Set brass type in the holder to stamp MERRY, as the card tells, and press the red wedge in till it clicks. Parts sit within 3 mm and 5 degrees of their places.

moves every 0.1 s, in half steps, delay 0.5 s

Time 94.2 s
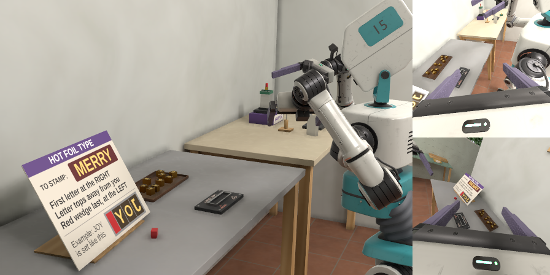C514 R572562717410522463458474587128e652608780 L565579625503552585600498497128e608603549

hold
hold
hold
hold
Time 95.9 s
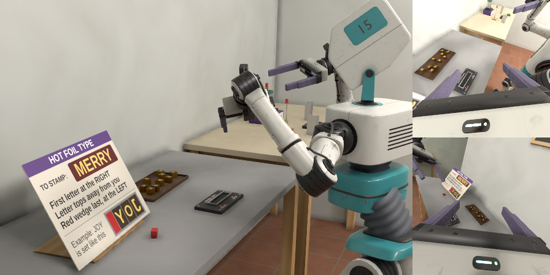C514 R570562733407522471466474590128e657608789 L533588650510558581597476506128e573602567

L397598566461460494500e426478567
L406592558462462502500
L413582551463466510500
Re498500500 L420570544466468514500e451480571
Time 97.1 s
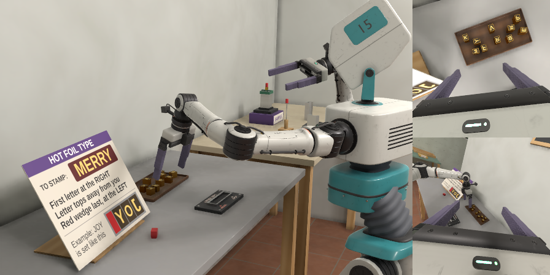C514 R570562733407522471466474590128e657608789 L471638685475595520556497583128e527591607

hold
L500500500
L500502500500500500460
L497514505500500500460
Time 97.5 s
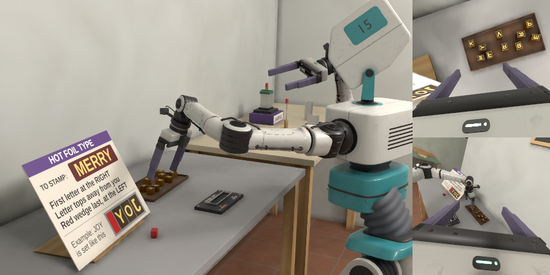C514 R570562733407522471466474590128e657608789 L465640687466593513551507586128e525589613

L491530510500500500460
L490536512
L492534511
L495520507500500500500
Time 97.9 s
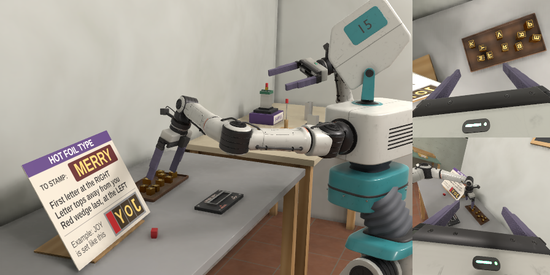C514 R570562733407522471466474590128e657608789 L465640687466593513551507586128e525589613

L498506500500500500460
L500500500500500500460
L500500500500500500460
L500500500500500500474
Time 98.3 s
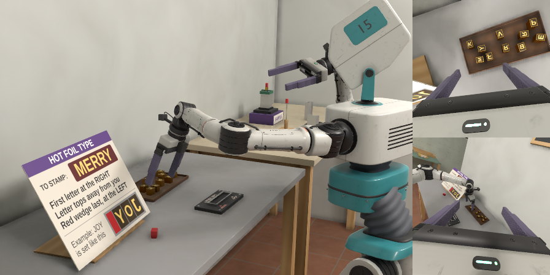C514 R570562733407522471466474590128e657608789 L464646689466593513551507586128e524590615

hold
hold
L494512499
L488524498
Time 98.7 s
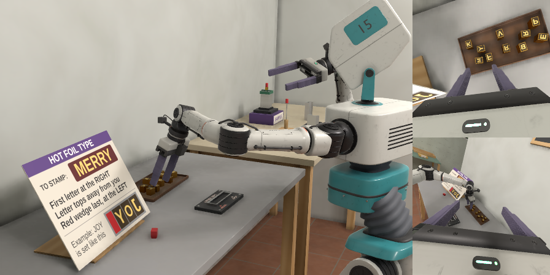C514 R570562733407522471466474590128e657608789 L463648689466593512551507586055e524590616

L486530500
L488528502
L490522504
L492516503
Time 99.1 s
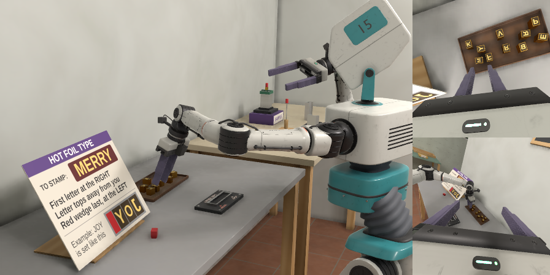C514 R570562733407522471466474590128e657608789 L463648689466593513551507586039e524590616

L491508506
L487502508
L486500510
L485500509
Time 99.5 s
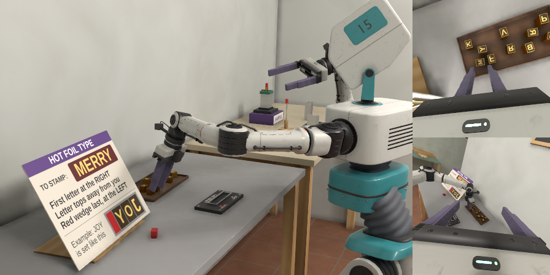C514 R570562733407522471466474590128e657608789 L460655689466593512551507586039e523592617

L491500506
hold
hold
L498498500500500502476
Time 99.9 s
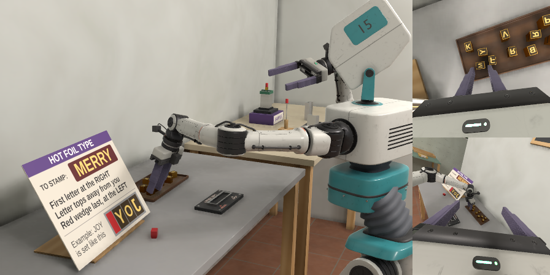C514 R570562733407522471466474590128e657608789 L458656691466593512551507586039e522592619

hold
L500500500
hold
hold
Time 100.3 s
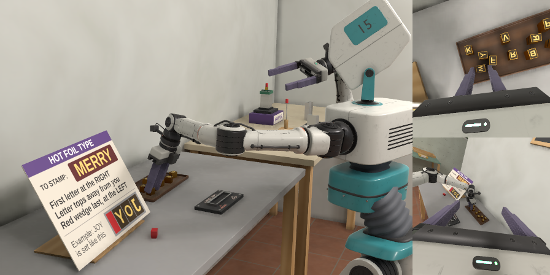C514 R570562733407522471466474590128e657608789 L456656692466593512551507586039e522592621

hold
L500482500
L506462499500502500500
L526446498494518503500
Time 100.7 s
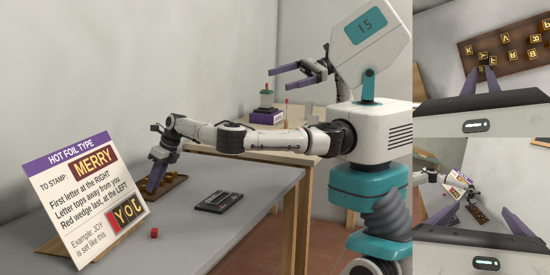C514 R570562733407522471466474590128e657608789 L456656692465593513551507586025e522592621

L551442492485538505500
L577458487480552503500
L593480485482562501500
L601494485483566497500
L603500485485566492500
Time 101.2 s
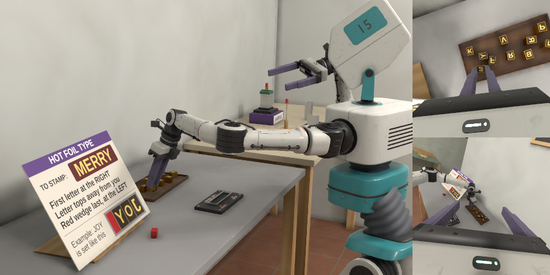C514 R570562733407522471466474590128e657608789 L457651692465593513553508584025e522591621

L603502487490566491500
L604504489496568488500
L604504489501568484500
L604504489505566481500
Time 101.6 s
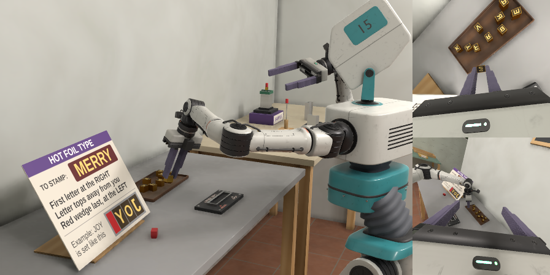C514 R570562733407522471466474590128e657608789 L475643689468594515582520554025e525590612

L598508490509564482500
L588510492513558482500
L564514494514542486500
L540518495509524490500
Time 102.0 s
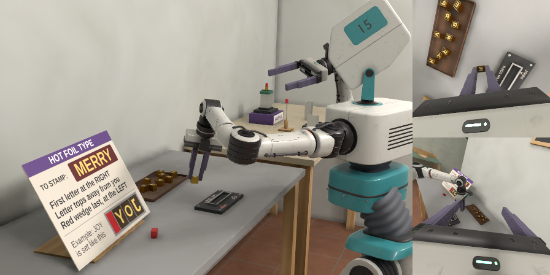C514 R570562733407522471466474590128e657608789 L498643686483596522599516505025e530593602

L520512499503512495500
L506504501502504498500
hold
hold
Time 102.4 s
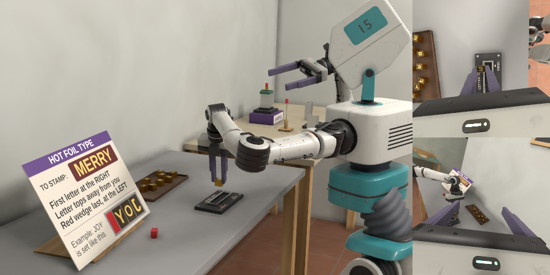C514 R570562733407522471466474590128e657608789 L518645684507595532592505462025e535596594

hold
L500506500
L502514500
L502518500
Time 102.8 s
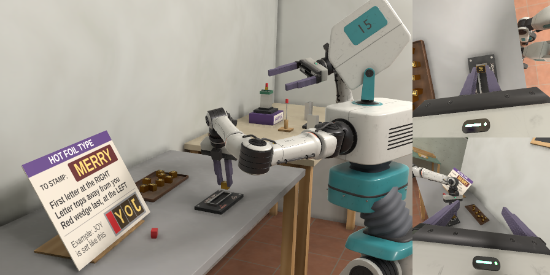C514 R570562733407522471466474590128e657608789 L521647684513593534589504455025e537596591

L500518500
L500518500
L500514500
L500512502
L500510502
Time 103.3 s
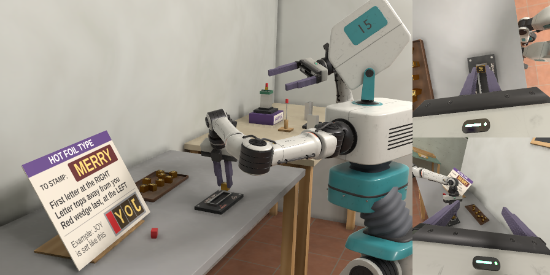C514 R570562733407522471466474590128e657608789 L522649684513593534589504455025e537597591

L503506504
hold
hold
hold
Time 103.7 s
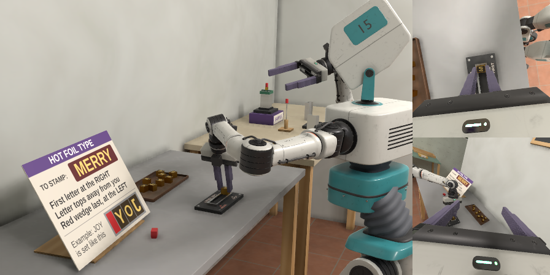C514 R570562733407522471466474590128e657608789 L522653684513593534589504455025e537597591

hold
hold
hold
L500502502500500500514
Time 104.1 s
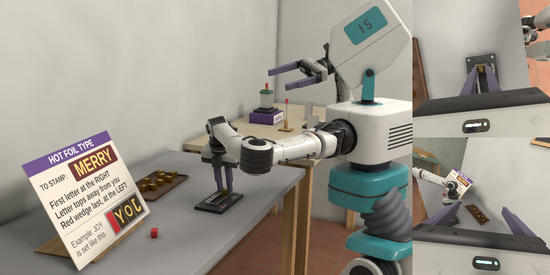C514 R570562733407522471466474590128e657608789 L522654685513593534589504455025e537597591

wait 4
L500500500
L500490500
L498472502
L483460517495488505500
L456458542490468514500
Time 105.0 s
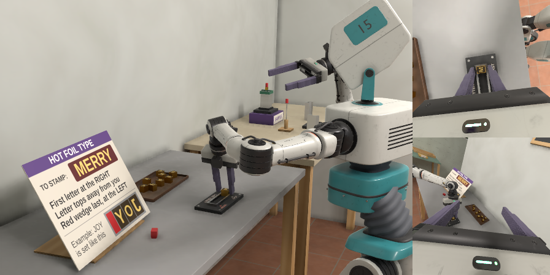C514 R570562733407522471466474590128e657608789 L522654685513593534589504455039e537597591

L435466563489454518500
L425480573491448518500
L422492578494446513500e458474592
L422498582500446510500
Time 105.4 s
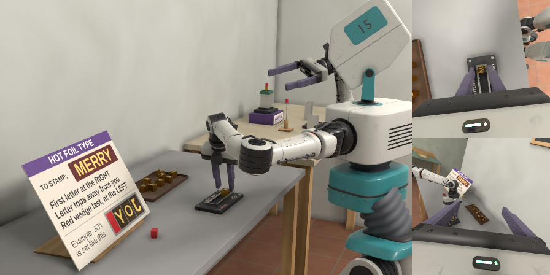C514 R570562733407522471466474590128e657608789 L521650685512594534590504457039e537597591

L423498584505446505500
L424500581510448498500
L426502581513450492500
L428502583514450486500
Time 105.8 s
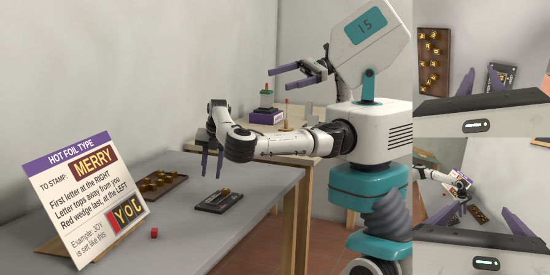C514 R570562733407522471466474590128e657608789 L507644699490596526599513489039e527593606

L434504582515452479500
L440510577516458477500
L450516565515464477500
L467522548511474482500
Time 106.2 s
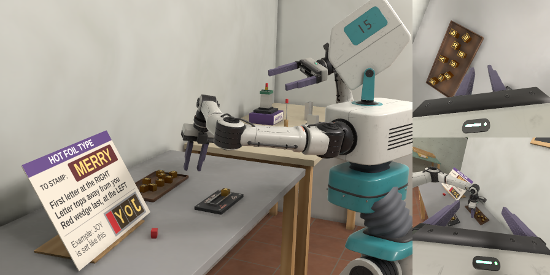C514 R570562733407522471466474590128e657608789 L490644718480595523595513530039e521589627

L483522529506486489500
L490514512504494497500
hold
hold
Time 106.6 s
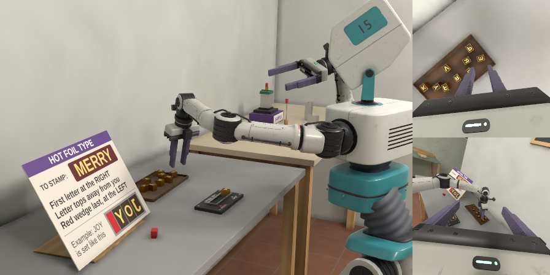C514 R570562733407522471466474590128e657608789 L476645735488596527579493561039e520589649

L500500498
hold
hold
L497512505
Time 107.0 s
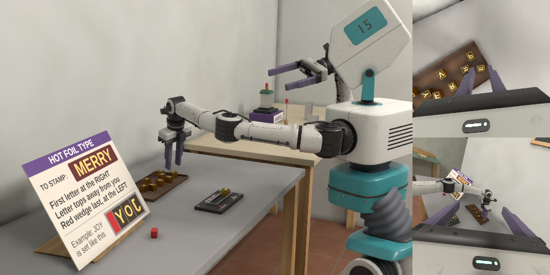C514 R570562733407522471466474590128e657608789 L473649740492595530572485568039e522592660

L495524507
L497530509502500498500
L497528509
L497520509500500500500
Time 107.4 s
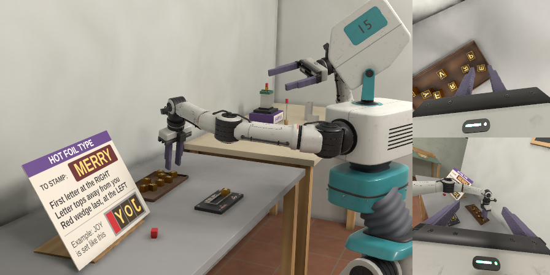C514 R570562733407522471466474590128e657608789 L473649740492595530572485568039e522592659

L499514504
hold
L500502500
hold
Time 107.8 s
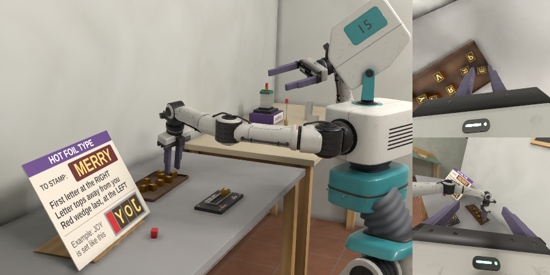C514 R570562733407522471466474590128e657608789 L472654742493595531572484568039e522594661

L500500500500500500476
L500500500
hold
hold
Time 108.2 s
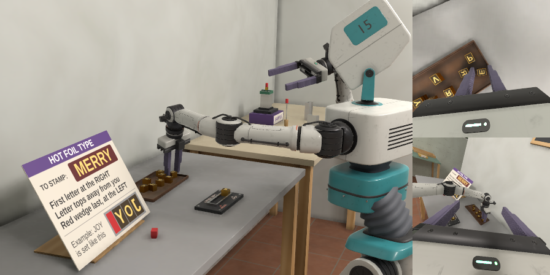C514 R570562733407522471466474590128e657608789 L472656743492595530572484568039e523595662

hold
hold
hold
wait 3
L500482500
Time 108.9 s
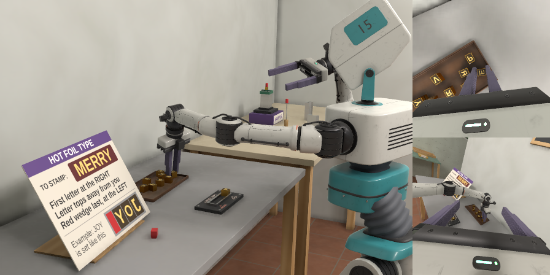C514 R570562733407522471466474590128e657608789 L472656742492595531572484568026e523595662

L504460497500496500500
L515444479502478500500
L529444457502456500500
L544460436504442497500e487474397
L554478424505434495500e493478398
L559492417503430491500
L561500415502430489500
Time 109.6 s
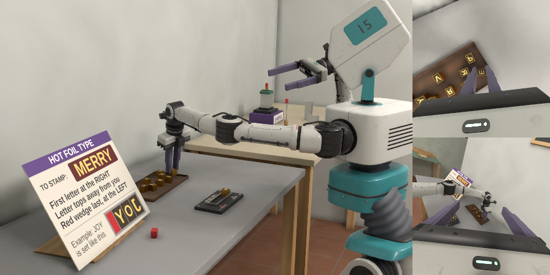C514 R570562733407522471466474590128e657608789 L472652742492595530571484568025e522593662

L561502417500430490500
L561502415498428490500
L563502415497428492500
L563502415495428493500
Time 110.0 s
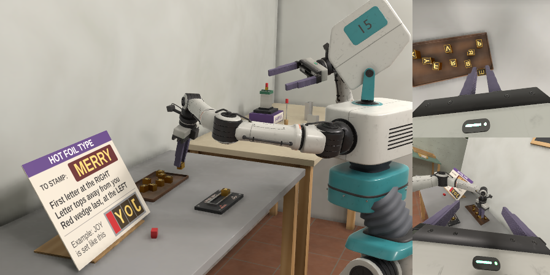C514 R570562733407522471466474590128e657609789 L481643730480594528537481591025e520588641

L561502415490428491500
L561504415489430492500
L561506417487432494500e504494487
L558508422485434496500e503492493
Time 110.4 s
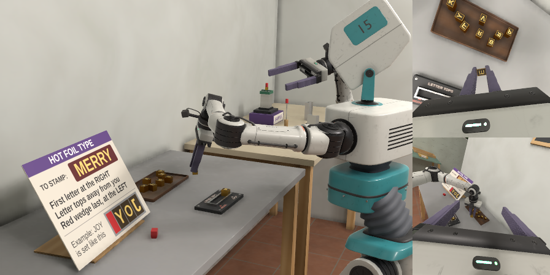C514 R570562733407522471466474590128e657609789 L495643711474595516484479596025e521588626

L543514442486450498500
L527520465490470500500
L513514482494484499500
hold
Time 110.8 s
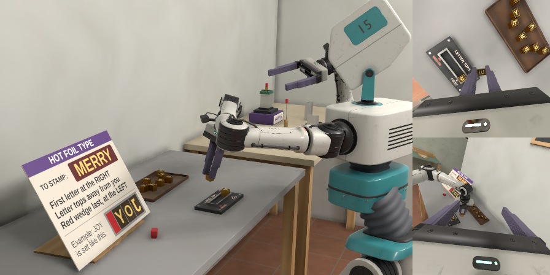C514 R570562733407522471466474590128e657608789 L509644692474597498435485575025e523588619

hold
hold
hold
L500506500499502496500
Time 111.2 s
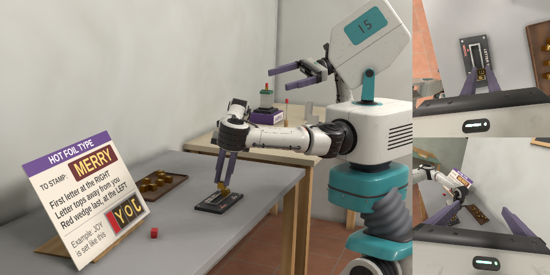C514 R570562733407522471466474590128e657608789 L518647679479596480412490547025e523588618

L500512500499502494500
L500516500
L500518500
L500518500
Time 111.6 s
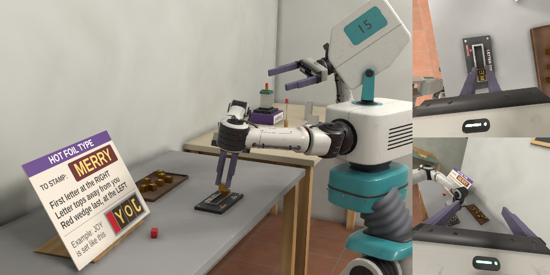C514 R570562733407522471466474590128e657608789 L519648678480596479411491545025e523588618

L502514502
L502510502
L500508502
L500506502
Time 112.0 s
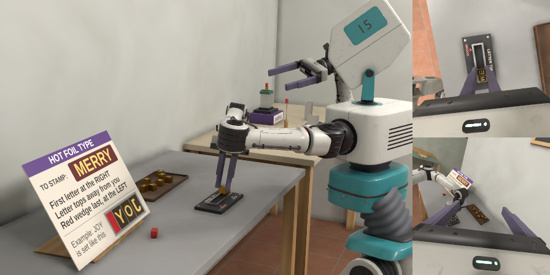C514 R570562733407522471466474590128e657608789 L519650679483596478411494545025e523589618

L503504504
hold
hold
hold
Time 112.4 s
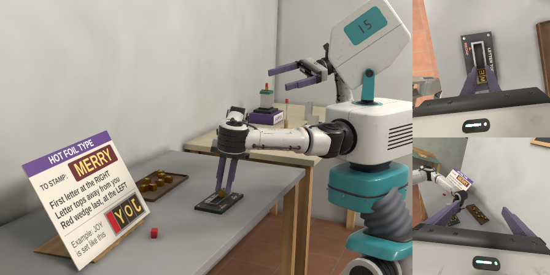C514 R570562733407522471466474590128e657608789 L519653679482596479411494545025e523590618

hold
hold
L500502502500500500514
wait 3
L500500500
hold
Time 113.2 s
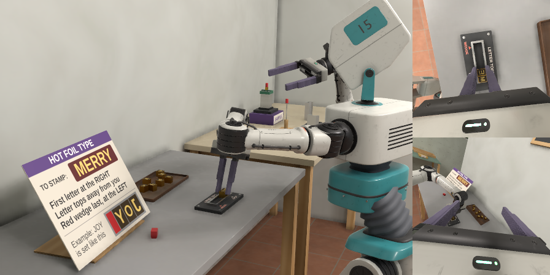C514 R570562733407522471466474590128e657608789 L519654679482596478411494545025e523590619

L500490500
L498474500
L482462511506502501500
L456458528517504505500
